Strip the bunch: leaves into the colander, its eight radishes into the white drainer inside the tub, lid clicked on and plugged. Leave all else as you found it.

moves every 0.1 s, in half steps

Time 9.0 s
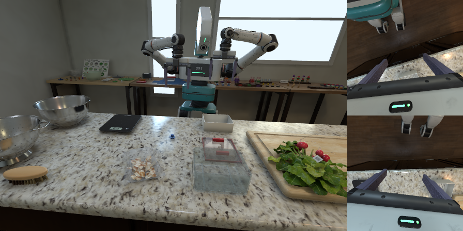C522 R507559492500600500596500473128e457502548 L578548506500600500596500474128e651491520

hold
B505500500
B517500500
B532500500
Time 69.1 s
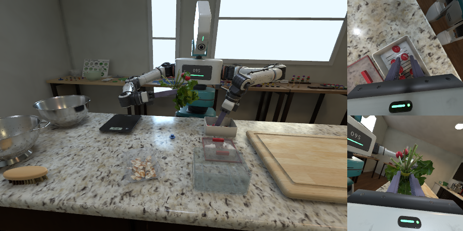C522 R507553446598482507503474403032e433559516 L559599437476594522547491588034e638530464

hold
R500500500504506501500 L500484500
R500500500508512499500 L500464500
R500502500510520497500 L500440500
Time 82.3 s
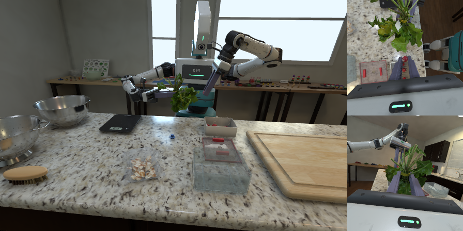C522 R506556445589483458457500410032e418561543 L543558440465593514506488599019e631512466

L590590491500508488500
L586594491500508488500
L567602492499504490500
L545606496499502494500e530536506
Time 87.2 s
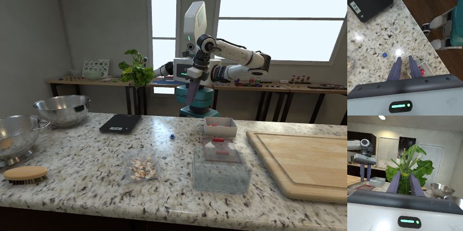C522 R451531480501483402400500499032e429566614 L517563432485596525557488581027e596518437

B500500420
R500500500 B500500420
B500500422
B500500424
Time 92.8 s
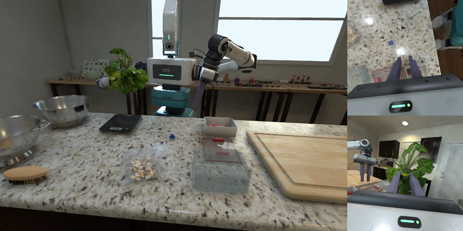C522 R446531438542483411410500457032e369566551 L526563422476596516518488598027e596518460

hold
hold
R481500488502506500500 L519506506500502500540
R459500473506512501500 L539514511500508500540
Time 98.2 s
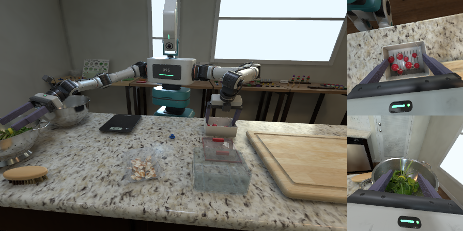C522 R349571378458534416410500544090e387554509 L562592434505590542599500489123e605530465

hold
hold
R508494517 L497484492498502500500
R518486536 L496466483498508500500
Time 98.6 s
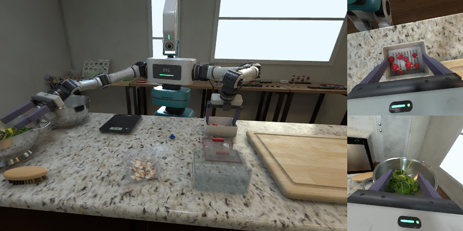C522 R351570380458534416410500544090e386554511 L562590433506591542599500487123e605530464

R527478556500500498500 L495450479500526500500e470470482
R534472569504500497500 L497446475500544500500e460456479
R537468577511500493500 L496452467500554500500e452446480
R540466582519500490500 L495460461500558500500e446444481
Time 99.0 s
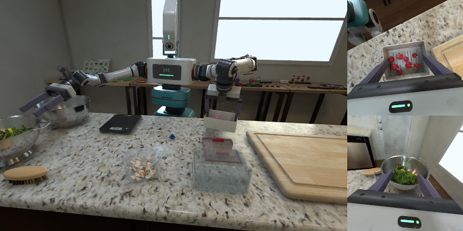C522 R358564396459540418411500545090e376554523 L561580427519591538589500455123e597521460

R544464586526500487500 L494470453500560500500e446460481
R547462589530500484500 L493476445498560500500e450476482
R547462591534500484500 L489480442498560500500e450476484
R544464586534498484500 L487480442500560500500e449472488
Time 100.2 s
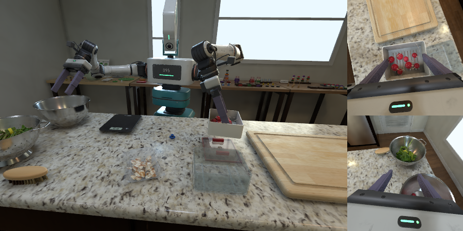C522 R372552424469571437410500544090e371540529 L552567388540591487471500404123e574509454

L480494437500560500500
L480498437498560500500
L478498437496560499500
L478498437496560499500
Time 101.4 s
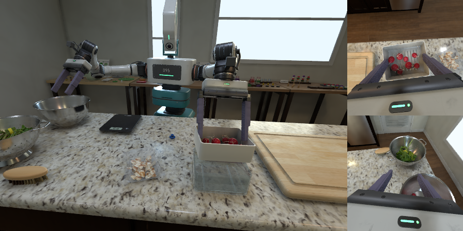C522 R372552424469571437410500544090e371540529 L537566348494588454400495504123e568520449

L490516481496518499500
L497522492498508500500
L500516498
hold
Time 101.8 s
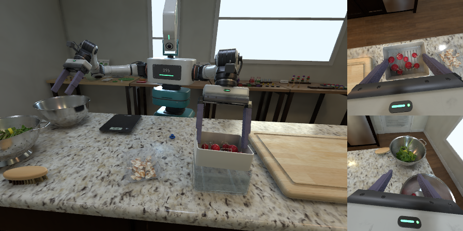C522 R372552424469571437410500544090e371540529 L536570346491588453401495510123e567523448

hold
hold
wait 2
L500502500
L500506502e504494502
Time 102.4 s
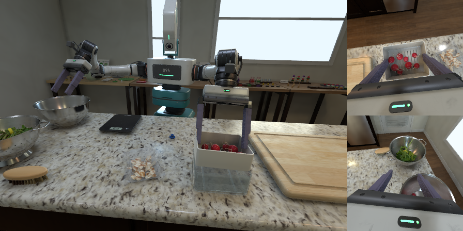C522 R372552424469571437410500544090e371540529 L536571346491588453401495510123e567523448

L500510502
L500508500
L502508502
L504506502
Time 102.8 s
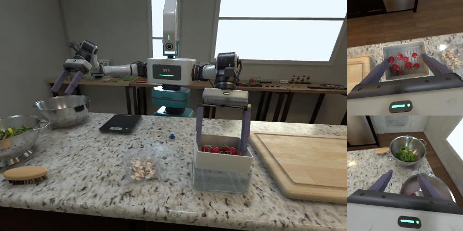C522 R372552424469571437410500544090e371540529 L536573347491588453401495510123e568522448

L507502505
L507500507
L505500505502500498500
L504502502504500497500
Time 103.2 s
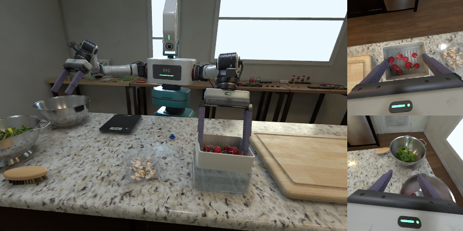C522 R372552424469571436410500544090e371540529 L538573348492588454401496510123e570522449

L500506500505500495500
L498508500505500495500
L496510499505500495500
L498510500
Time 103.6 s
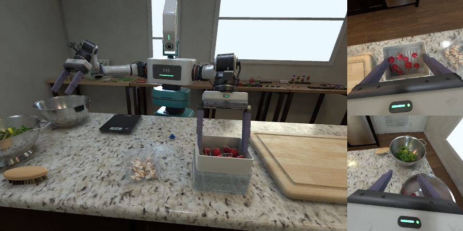C522 R372552424469571437410500544090e371540529 L537575347495590457400499510123e564523447

L498508500502500498500
L500506498
L500504500
L500502500
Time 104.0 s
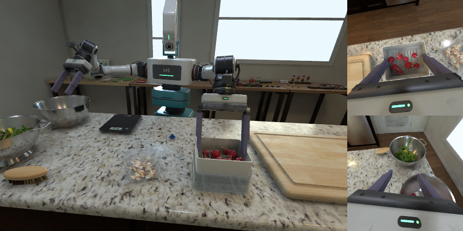C522 R372552424469571437410500544090e371540529 L537577347496591458400500510123e562524447

hold
hold
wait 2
L500516500
L500534500
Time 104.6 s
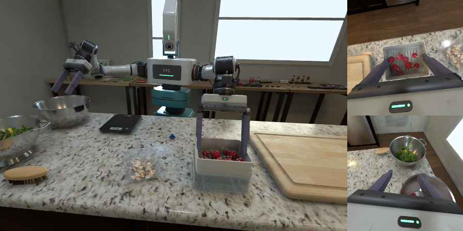C522 R372552424469571436410500544090e371540529 L537578347496591458400500510123e563525447

L502544500
L500544500500500500494
L500538500
L500526500
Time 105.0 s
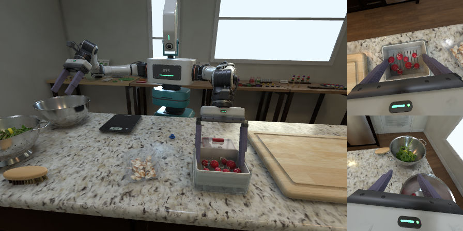C522 R372552424469571437410500544090e371540529 L537588347496591458400500510123e565529447

L500512502
hold
hold
L500500500500500500494
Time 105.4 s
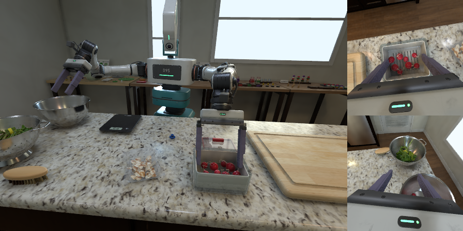C522 R372552424469571437410500544090e371540529 L537589347496591458400500510117e566530447

hold
L500500500500500500497
hold
hold
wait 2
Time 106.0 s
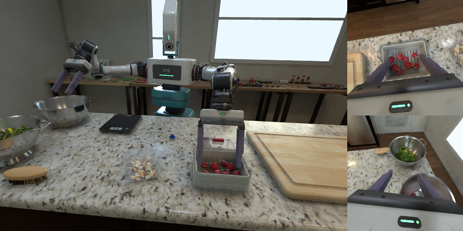C522 R372552424469571437410500544090e371540529 L537589347496591458400500510108e566530447

L500502498
hold
hold
hold
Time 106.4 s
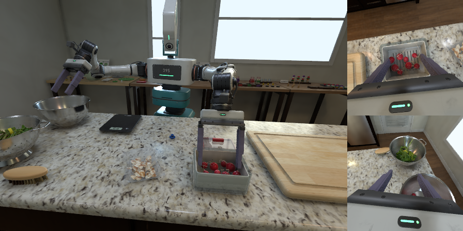C522 R372552424469571437410500544090e371540529 L537590347496591458400500510108e565530446

L500484500
L500468500
L500450500
L499442504500500500520
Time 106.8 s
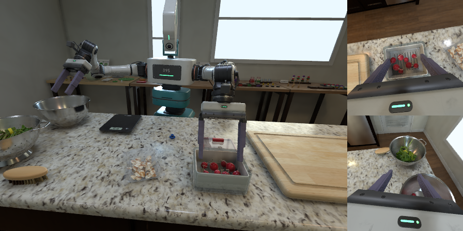C522 R372552424469571437410500544090e371540529 L537581347496590458400500510108e564528447

L504458519500498500500e525468509
L511482538500494500500
L521492557504478501500
L525490572506462501500
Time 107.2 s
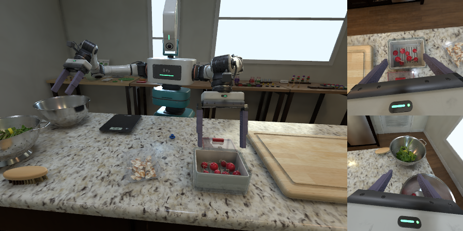C522 R372552424469571437410500544090e371540529 L540577357501591459400500498128e574521450

L523490571506450499500
L524492566508444499500
L522494561508440499500e499476508
L522494561508440499500e495478505
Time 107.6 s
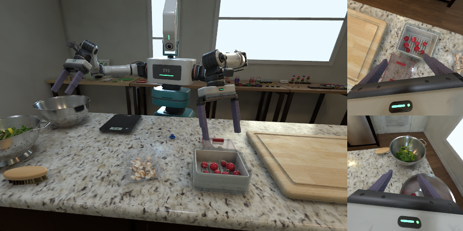C522 R372552424469571437410500544090e371540529 L545575371517593467410501456128e580516453

L520492561506440499500e495482505
L520492561504440499500e494484503
L519496557501440496500
L518504549499440492500
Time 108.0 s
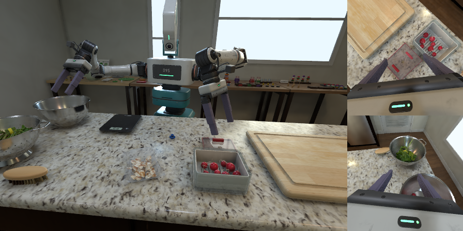C522 R372552424469571437410500544090e371540529 L550574384532592479439503421128e579513454

R500500500 L514524532495442489500
L508544517491444489500
L505550509491446489500
L505550505493450489500e452522482
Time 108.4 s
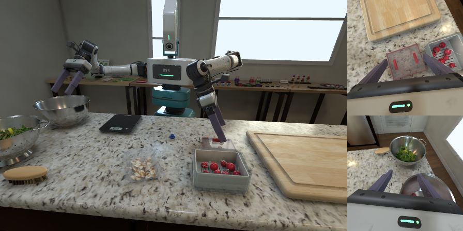C522 R372552424469571437410500544090e371540529 L552583388546588491478502402128e572516451

L504546502495466491500
L500538502497482496500
L500522500
L500506500
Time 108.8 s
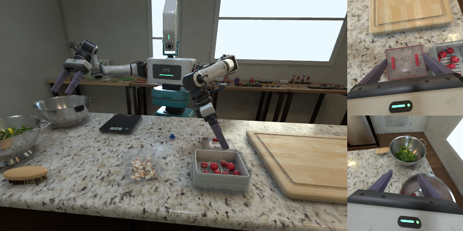C522 R372552424469571437410500544090e371540529 L552589389550586495491500400128e566520448

hold
hold
L504512502
L507524505
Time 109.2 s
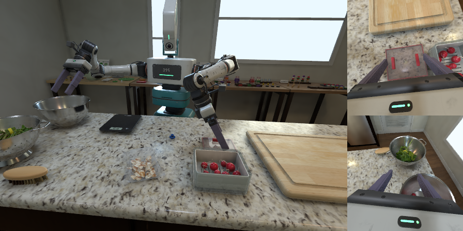C522 R372552424469571437410500544090e371540529 L553591389550587495490500400128e567520448

L508530503
L506528503500498500494
L502526502
L500522500
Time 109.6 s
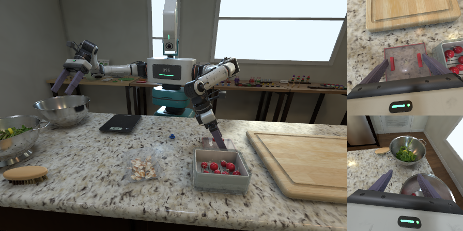C522 R372552424469571437410500544090e371540529 L554597390550587496491500400122e568523448

L500514498498500500494
L500504500
L500500502500500500494
hold
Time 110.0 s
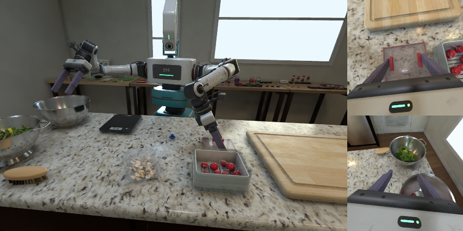C522 R372552424469571437410500544090e371540529 L554598390550586495491499400111e568524448

L500500500500500500494
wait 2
L500482502
L501460504
L503428508e507460511
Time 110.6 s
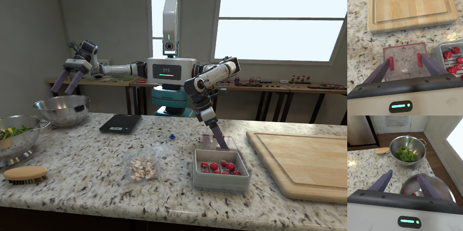C522 R372552424469571437410500544090e371540529 L554592390550586495491500400111e569522448

L502404512502504500500
L503398508500522500500
L502410500500540500500
L495440479500550500500
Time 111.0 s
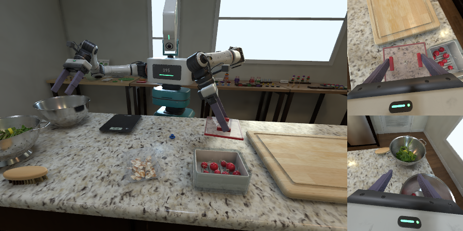C522 R372552424469571436410500544090e371540529 L554572391547587484470499405111e575512453

L487472456500554500500e515486510
L481492441500556498500e507494505
L478498433500558500500e506504501
L477500431498558500500e508510499
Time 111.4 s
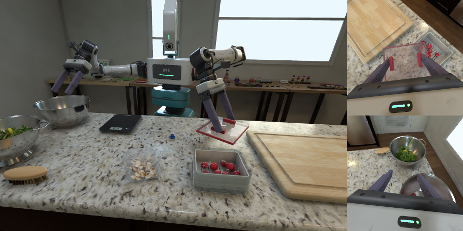C522 R372552424469571437410500544090e371540529 L550570377537587466432500427111e577511454

L477500431496558501500e512512500
L474500432496558501500e514514500
L474500432494558501500e514518498
L474500432494558503500e514520498
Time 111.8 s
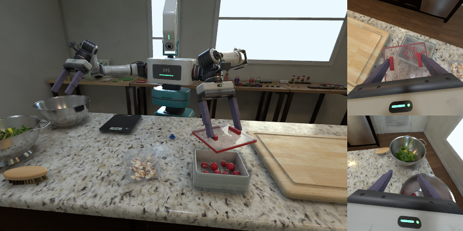C522 R372552424469571436410500544090e371540529 L544570362517586451407498463111e579514454

L474500434494558503500e509522495
L475500440494554503500e503526492
L476502449494548503500e495524489
L483510462496536501500
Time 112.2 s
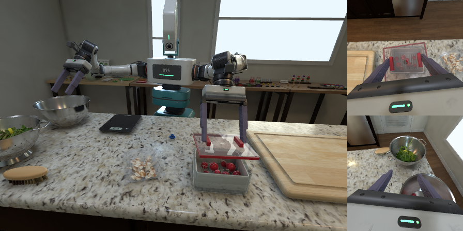C522 R372552424469571437410500544090e371540529 L539571350495584446400495502111e580519452

L489516476496522501500
L495522489498510500500
L499524496500504500500
L498516500
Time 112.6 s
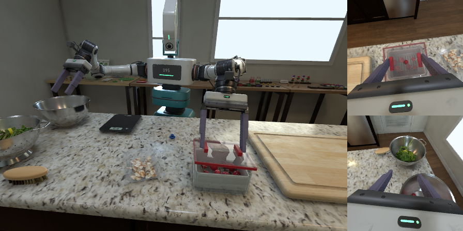C522 R372552424469571437410500544090e371540529 L538575348490583446401495509111e579523451

hold
L502500502
hold
hold
L500502500
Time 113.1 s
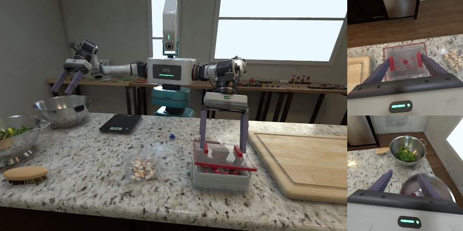C522 R372552424469571437410500544090e371540529 L538576348490583446401495509111e579523451

L500506502
L500510502
L502510502
L500510500
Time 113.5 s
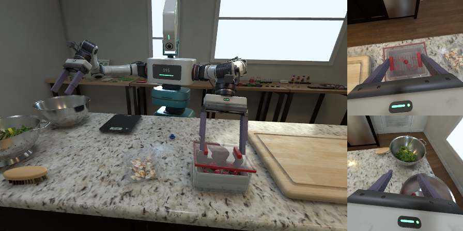C522 R372552424469571437410500544090e371540529 L538577348490583445401495509111e580524451

L496508498
L493504495
L493500495
L493498495
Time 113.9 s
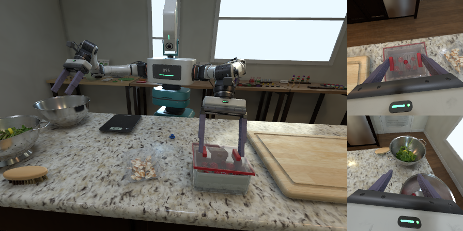C522 R372552424469571437410500544090e371540529 L537579347490583446401495509111e578524450

L493500493
L493504495502500496500
L494508497505500495500
L496508499507500493500
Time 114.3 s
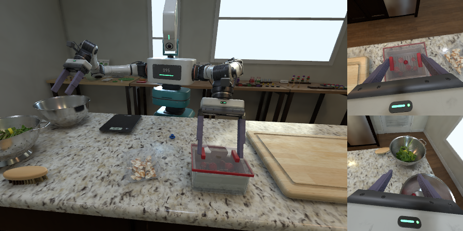C522 R372552424469571437410500544090e371540529 L536580346493585447400497509111e574525449

L498508500507500495500
L498512500
L500516500
L502524500
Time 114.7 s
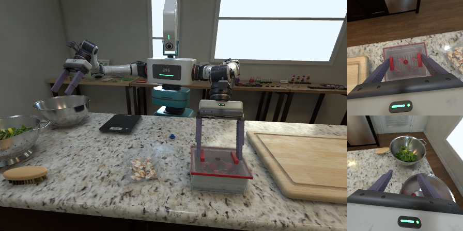C522 R372552425469571436410500544090e371540529 L536581346495586450400499509111e571526448

L502536500
L502546500
L500554500
L500556500
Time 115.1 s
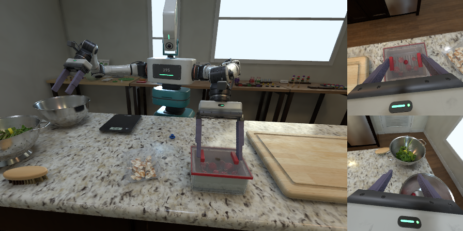C522 R372551425469570436410501544090e371540529 L536582346495585447400500509111e572526448

hold
L502556500
hold
L500554500508500501490
L500542500
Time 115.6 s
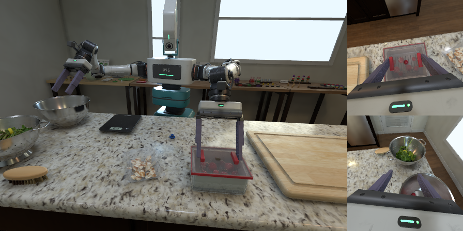C522 R372551426469570436410501544090e371540529 L536582346495584447400500509111e572526448

L500530500508500501515e490500497
L500514500
L500502500
L500500500506500501500
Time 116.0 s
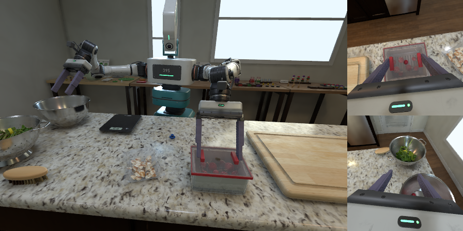C522 R372552425469571437410500544090e371540529 L536581346495585448400500509115e571525448

hold
hold
L500498502
L500484500
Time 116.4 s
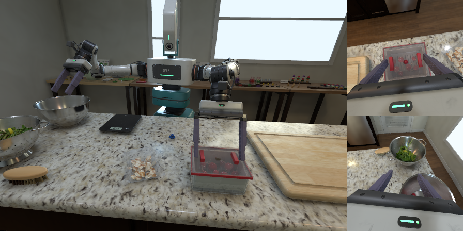C522 R372552424469571436410500544090e371540529 L536581346495586450400499509126e570525448

L500468502
L492472515
L484486532
L471486555
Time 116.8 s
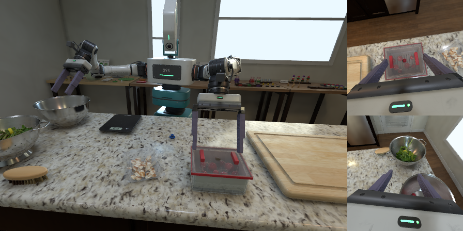C522 R372552424469571437410500544090e371540529 L534576349495586450400499509126e573522449

L458482577500498500460
L450480594498498500460e541466523
L445486600496496499460e531466522
L445498604498496500500e518474516
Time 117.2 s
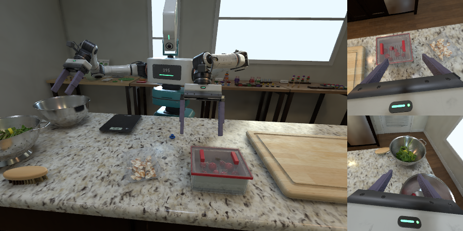C522 R372552424469571437410500544090e371540529 L523572369496585447400500507109e582515454

L443510604498496500460e507484509
L443514604498496500460e497484506
L443514604498496500460e486480502
L443514604498496500460e474480499
